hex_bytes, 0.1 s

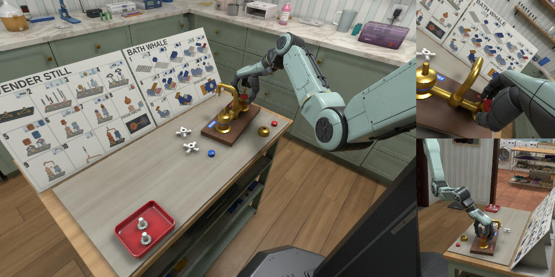R 162 469 807, -1 100 1, -75 -1 67, 38, tips 21 30 148, 31 84 150, 9 90 151, -13 48 80. Base. Camera 561, 2 65 76, 100 -4 0

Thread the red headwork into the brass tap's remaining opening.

7817FE802800800800ADA7F27F2808800800800800800800800800800800800800
